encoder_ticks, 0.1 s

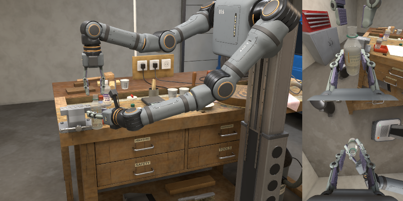R joints 63 -14 43 -7 -106 -74, 658 -84 276, 0 0 -100, -99 10 0, 42. L joints 33 -10 43 81 -57 79, 659 -79 184, 42 -90 -14, -91 -42 0, 42. Torso joints 929. Camera 823 1019 571, -32 -90 -30, -94 34 0
2761,1890,2538,1972,841,1211,42,2423,1940,2538,2971,1398,2947,42,929

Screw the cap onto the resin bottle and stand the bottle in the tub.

2708,1923,2655,1973,796,1182,42,2423,1939,2540,2970,1399,2948,34,929
